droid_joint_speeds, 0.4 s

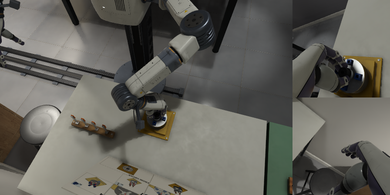R joints 96 58 -69 112 -106 91 -129, 541 -254 290, 0 0 -100, 100 0 0, 96, tips 15 -12 123, 21 106 124, 4 106 125, -13 107 122, -28 104 102. L joints 104 38 -120 82 96 -107 168, 539 336 88, 0 0 -100, 62 -78 0, 16, tips 16 -31 124, 25 -61 125, 6 -63 125, -10 -40 63, -21 -39 57. Torso joints 627. Camera 850 448 834, -44 -21 -87, -32 94 -7

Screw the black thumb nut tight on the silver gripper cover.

[0.00, 0.00, 0.00, 0.00, 0.00, 0.00, 0.00, 0.00, 0.000, 0.000, 0.000, 0.000, 0.000, 0.000, 0.000, 0.000, 0.000, 0.000, 0.000, 0.000, 0.000, 0.000, 0.000, 0.22, 0.23, -0.16, 0.74, -0.77, 0.40, -1.02, 0.99, -0.005, 0.017, 0.010, 0.001, -0.007, 0.004, 0.001, -0.008, 0.004, 0.000, 0.000, -0.007, -0.001, -0.001, -0.006, -0.002]
